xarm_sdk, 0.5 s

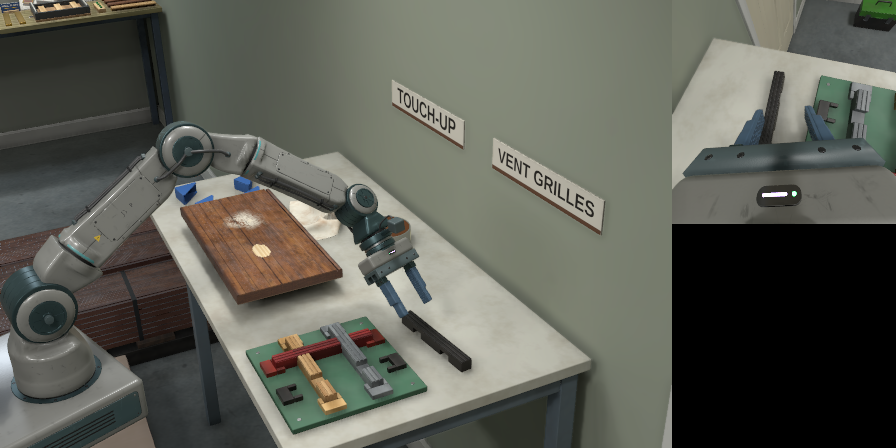R 630 -387 100, 1 -67 -74, -100 -1 -1, 58. Base. Camera -403 -1343 993, 59 67 -45, 73 -68 -5
arm.set_servo_cartesian([629.9, -387.4, 100.2, -179.5, -42.4, -89.8])
arm.set_gripper_position(450)
base.move(0.0, 0.0, 0.0)

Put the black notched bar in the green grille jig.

arm.set_servo_cartesian([660.6, -409.0, 100.6, -179.5, -37.7, -103.4])
base.move(0.2, 0.0, 0.0)
